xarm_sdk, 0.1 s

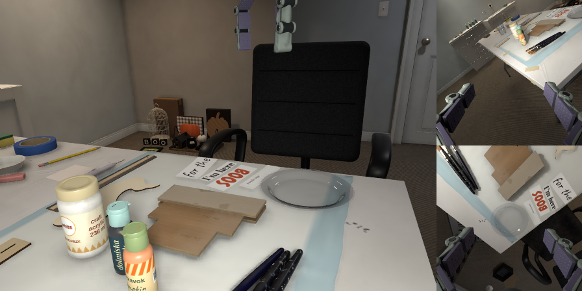R 405 -457 274, 0 0 -100, 0 -100 0, 106. L 559 111 166, 37 -88 -30, -88 -22 -43, 106. Camera 665 -4 300, -35 -88 -33, -92 38 -4
right.set_servo_cartesian([404.6, -457.0, 274.1, -179.9, 0.0, 0.0])
right.set_gripper_position(850)
left.set_servo_cartesian([559.0, 111.3, 166.2, -124.5, -58.5, -127.0])
left.set_gripper_position(850)

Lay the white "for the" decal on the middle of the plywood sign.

right.set_servo_cartesian([405.0, -457.6, 274.3, -179.9, 0.0, 0.0])
right.set_gripper_position(697)
